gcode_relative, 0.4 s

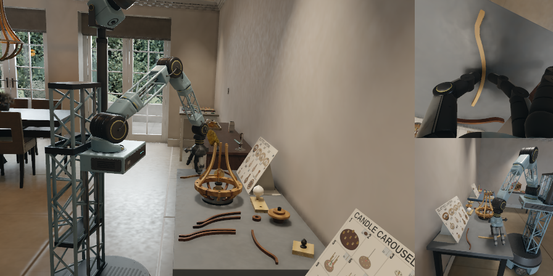R 430 575 44, 0 0 -100, -46 89 0, 15, tips 0 -20 176, 30 125 157, 0 18 178, -30 124 157. Base. Camera 655 -1475 674, -8 98 -20, 99 10 5

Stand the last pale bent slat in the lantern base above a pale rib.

G91 G1 X-0.3 Y0.1 Z-17.1 A0.0 B0.0 C0.0 S14.1
